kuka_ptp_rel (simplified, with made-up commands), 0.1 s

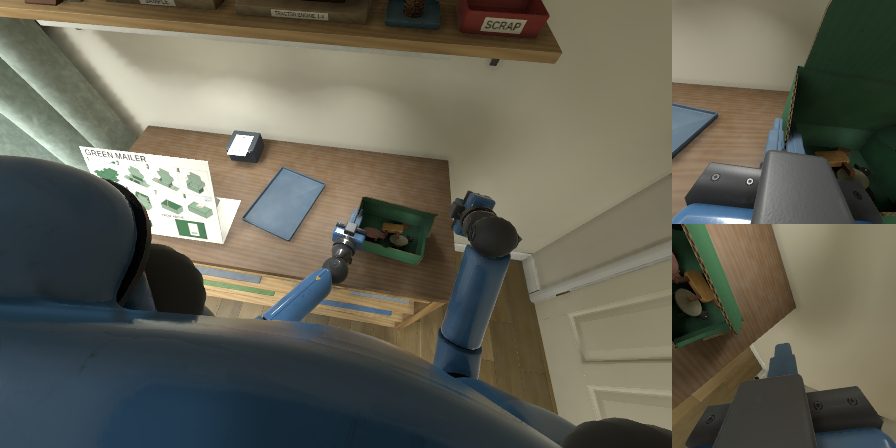R joints -8 2 132 -2 -83 -83, 555 -161 280, 78 7 -63, 63 -4 77, 0. L joints -26 -14 98 -82 -25 84, 533 100 123, 99 -2 -15, -2 -100 -3, 6. Torso joints 765. Base. Camera 92 22 833, 46 17 -87, 33 -94 0

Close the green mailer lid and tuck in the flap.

R: PTP_REL {A1 -3.32, A2 2.73, A3 -1.66, A4 -3.12, A5 -2.60, A6 1.08}
R: GRIP(0.2)
L: GRIP(0.0)
